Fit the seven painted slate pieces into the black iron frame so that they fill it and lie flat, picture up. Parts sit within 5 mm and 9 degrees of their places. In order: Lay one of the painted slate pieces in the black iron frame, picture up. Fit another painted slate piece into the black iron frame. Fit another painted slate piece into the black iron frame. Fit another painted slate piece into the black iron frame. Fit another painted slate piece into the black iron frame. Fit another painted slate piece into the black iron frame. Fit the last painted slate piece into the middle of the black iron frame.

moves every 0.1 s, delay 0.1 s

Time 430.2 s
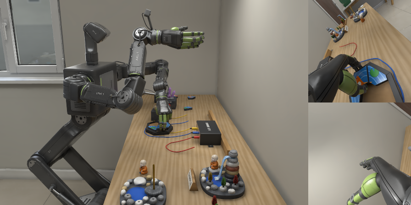C516 R540514564588484544547523414096t515488623i521606624m504606625r487607622l472604602e473579526 L508638613500600498481502598044t515484625i524425625m507425625r490458558l478459552e510575712

L500500499
L500499499
hold
hold
hold
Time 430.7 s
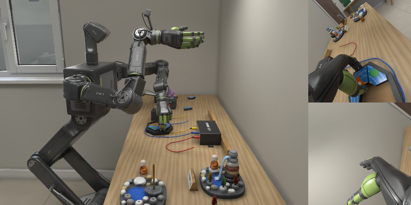C516 R540514564588484544547523414096t515488623i521606624m504606625r487607622l472604602e473579526 L508639612500600498481502598044t515484625i524425625m507425625r490458558l478459552e510575711

hold
L499499500t500495499i500501500m500503499
Lt500499500m500501500
Lt500501500i500498500m500498500
Lt500503500i500496500m500496500
Lt500503500
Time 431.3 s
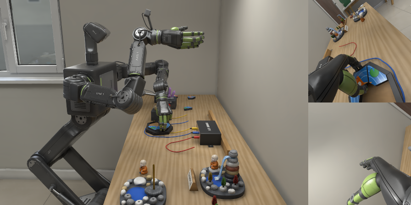C516 R540514564588484544547523414096t515488623i521606624m504606625r487607622l472604602e473579526 L508639612500600498481502598047t515485625i524424625m507424625r490458558l478459552e510575711

hold
Lt500501500m500498500r500500502l500501503
L499498500t500499500i500499500r500500504l500501504
L499494500r500501504l500501502
L500484501r500500503l500500502
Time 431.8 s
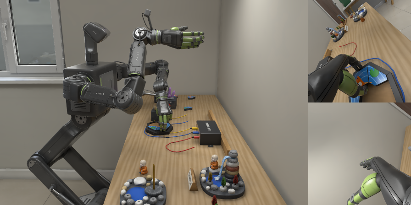C516 R540514564588484544547523414096t515488623i521606624m504606625r487607622l472604602e473579526 L508639612500600498481502598052t515487624i524421625m507420625r490458560l478460555e510575711

L505473504499498498500t500502500i500497500m500498500r500500502
L517467512496493494500r500500502e488484519
L529468521494488491500r500500502l501500502
L539475528493484490500
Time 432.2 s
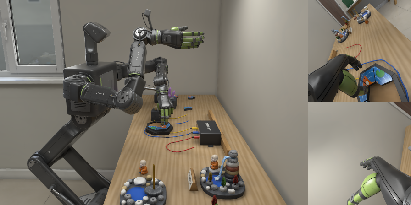C516 R540514563588484544547523414096t515488623i521606624m504606625r487607622l472604602e473579526 L512629615504600495476505597055t515488625i524418625m507418625r490459563l478460557e507570715

L544484532493481490500r500501501
L546491535494480490500r500501501l500501501
L545493537495479491500
L543495538496479493500
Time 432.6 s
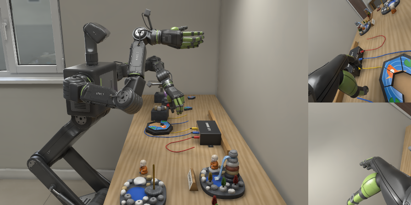C516 R540514564588484544547522414096t515488623i521606624m504606625r487607622l472604602e473579526 L531621628521597488454520586056t515489625i524418625m507418625r490459565l479460558e498572729

L542496540497478495500r500500501l501500501e485502514
L541497541497478497500
L539497543497478498500
L536498545497477499500
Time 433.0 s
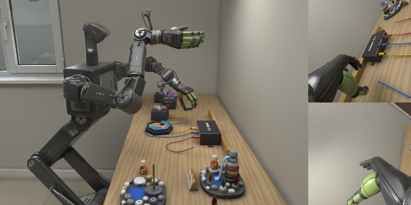C516 R540514564588484544547523414096t515488623i521606624m504606625r487607622l472604602e473579526 L551619645531595491430529566056t515489625i524418625m507418625r490459566l479461559e490574736

L534497546496477498500
L532498548496477498500
L529499550496476499500
L525499552496476499500
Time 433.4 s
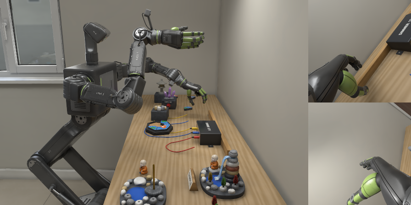C516 R540514564588484544547523414096t515488623i521606624m504606625r487607622l472604602e473579526 L566619666534594497413533537056t515489625i524418625m507418625r490459566l479461560e486576740

L522498553496476498500e493500506
L518498554496476498500e493499506
L515498555496476498500e493499504
L512499556496476498500
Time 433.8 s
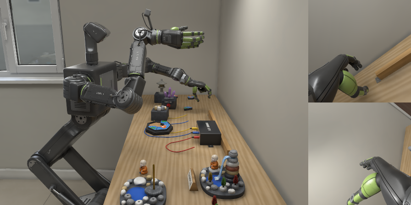C516 R540514564588484544547523414096t515488623i521606624m504606625r487607622l472604602e473579526 L577619689536593503407536501056t515489625i524418625m507418625r490459566l479461560e482576742

L509499557496476498500
L505499558496477498500
L502499559497477498500
L499499558497478498500
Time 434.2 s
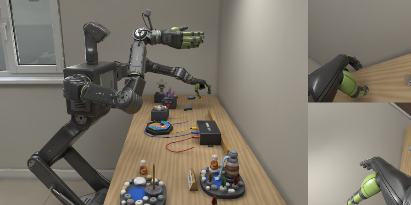C516 R541514564588484544547523414096t515488623i521606624m504606625r487607622l472604602e473579526 L581619715536593509413537466056t515489625i524418625m507418625r490459566l479461560e479577744

L496499558496478499500
L493499559496478500500
L490500558495478501500
L488501558495478503500
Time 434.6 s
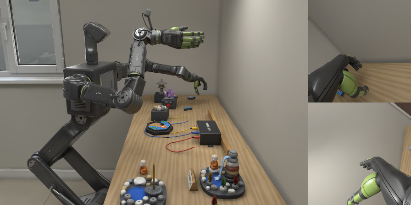C516 R540514564588484544547523414096t515488623i521606624m504606625r487607622l472604602e473579526 L581620740533593515430535438056t515489625i524418625m507418625r490459566l479461560e476577746

L487502557494479506500
L485503556492480509500
L484506555491481510500
L485511550491483511500
